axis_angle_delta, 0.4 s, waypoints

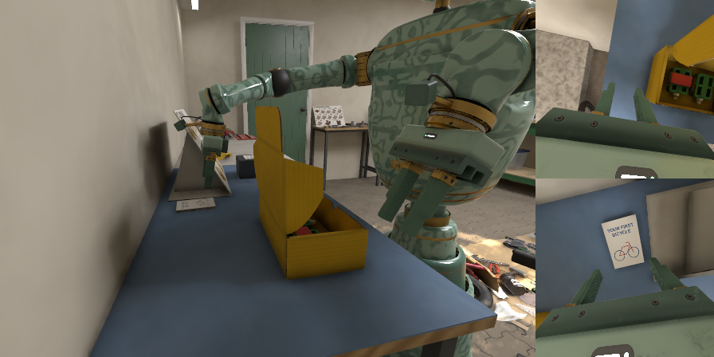R 642 -225 84, 16 -6 -99, -17 -99 3, 84. L 502 277 134, 45 -11 -89, -23 -97 0, 34. Base. Camera 793 490 278, -41 -87 -27, -90 43 -1

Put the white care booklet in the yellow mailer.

right position: 1.9 -0.3 -0.6; rotation: -0.19 -0.98 -0.02 0.8
left position: 0.0 0.0 0.0; rotation: -0.92 -0.23 -0.33 0.1
base: 0.0 0.0 0.0
